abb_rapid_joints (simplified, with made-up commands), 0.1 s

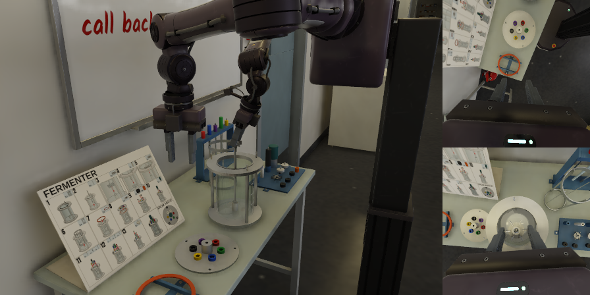R joints 85 16 -114 114 -69 -36 1, 389 -24 292, 36 3 -93, 9 -100 1, 49. L joints 115 85 -124 120 -82 -2 -136, 361 380 382, 0 0 -100, -98 -18 0, 40. Torso joints 941. Base. Camera -51 1050 691, 39 -85 -34, -91 -41 -2
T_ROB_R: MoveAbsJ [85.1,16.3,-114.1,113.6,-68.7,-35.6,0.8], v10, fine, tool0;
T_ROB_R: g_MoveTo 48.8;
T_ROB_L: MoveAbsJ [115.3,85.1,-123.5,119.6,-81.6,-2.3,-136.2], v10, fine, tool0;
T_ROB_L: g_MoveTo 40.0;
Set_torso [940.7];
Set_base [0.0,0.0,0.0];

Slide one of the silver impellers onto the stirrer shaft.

T_ROB_R: MoveAbsJ [83.0,16.2,-115.9,111.5,-65.6,-37.6,-1.9], v100, fine, tool0;
T_ROB_R: g_MoveTo 39.1;
